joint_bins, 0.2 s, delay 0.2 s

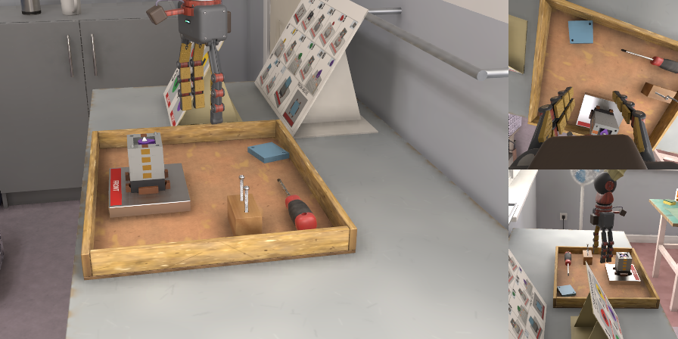R joints -25 35 28 83 0 35 -2, 589 266 137, -1 0 -100, 46 -89 0, 82. Torso joints 352. Base. Camera 616 -842 494, 5 92 -40, 100 -5 0

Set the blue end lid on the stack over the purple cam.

125 157 116 96 129 142 133 158 128 128 128 128
